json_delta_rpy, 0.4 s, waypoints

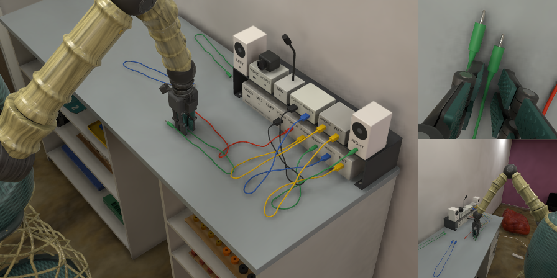R 654 -186 869, 1 5 -100, 100 -1 1, 20. Base. Camera -214 -1402 2202, 45 57 -68, 76 -65 -4

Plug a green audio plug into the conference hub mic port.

{"arm": {"position": {"x": -0.1, "y": 5.2, "z": -2.3}, "rotation": {"roll": 0.6, "pitch": 0.0, "yaw": 1.0}}}
